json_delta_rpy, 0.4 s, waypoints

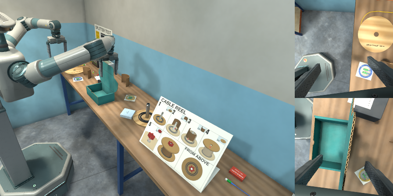R 598 -313 199, -5 1 -100, 98 -21 -5, 114. L 482 238 237, 0 17 -98, 100 0 0, 128. Base. Camera -222 -1321 755, 69 51 -51, 63 -77 8

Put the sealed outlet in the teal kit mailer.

{"right": {"position": {"x": -5.5, "y": -30.5, "z": 13.0}, "rotation": {"roll": 0.0, "pitch": -0.1, "yaw": 0.0}}, "left": {"position": {"x": 0.2, "y": 0.3, "z": -0.1}}, "base": {"forward": 0.1, "left": -0.1, "turn_left": 0.0}}
